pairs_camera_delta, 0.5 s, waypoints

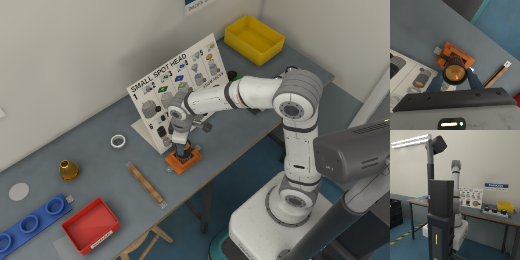R -44 53 1198, -1 56 83, -19 81 -56, 56. Base. Camera 1120, 1 -56 -83

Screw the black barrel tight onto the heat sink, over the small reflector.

position x=+0 y=+1 z=+1 rotation rx=+0.5 ry=-5.1 rz=-7.1 grip=+11 | base forward=+0 left=+0 turn_left=+0.0
